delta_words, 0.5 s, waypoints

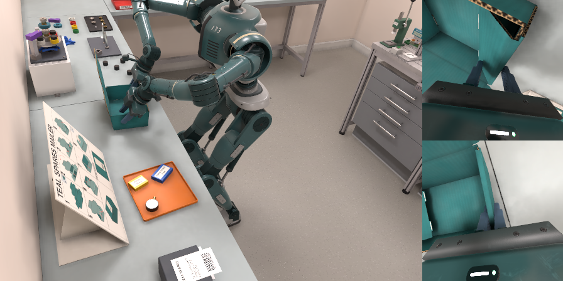R -297 875 1360, -48 87 -15, -31 0 95, 8. L -284 857 1149, -59 80 12, 28 34 -90, 42. Base. Camera 915, 5 64 77, 100 -8 0

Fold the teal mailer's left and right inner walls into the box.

R down 1 near 2 tipaway 0 close 4 L down 17 tipnear 20 ccw 1 tipright 3 close 4 B500500500
